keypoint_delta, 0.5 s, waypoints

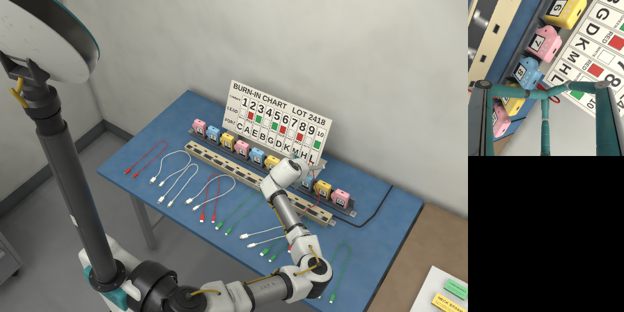R 233 1404 1150, 39 69 61, 36 -73 59, 0, tips 0 -3 165, 7 3 168, -7 3 167. Base. Camera 2300, -3 75 66, 100 4 0

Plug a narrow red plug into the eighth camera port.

R506501500488507498487509500t500503498i490495494m510496494 B500500500
